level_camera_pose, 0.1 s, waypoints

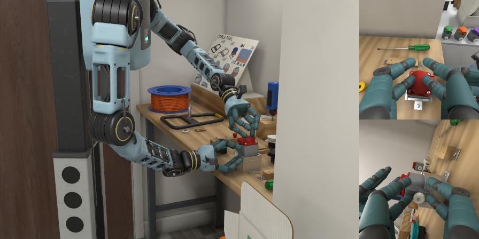R 177 510 1369, 94 0 35, 8 97 -23, 25, tips 19 -21 131, 19 20 131, -19 21 131, -19 -21 131. L 226 439 1401, 34 57 -75, -91 0 -42, 11, tips 19 14 131, 19 -14 131, -19 -14 131, -19 14 131. Base. Camera 575, 0 28 96, 100 1 0
R544628592594500535508597477025t500500500i500500500m500500500r500500500 L557610600534557425409500458011t500500500i500500500m500500500r500500500 B500500500

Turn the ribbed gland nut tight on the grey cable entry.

R544625594594500535527561426024t500501500m500501500 L557611600534557425409500458012t500500499m500500501r500505502
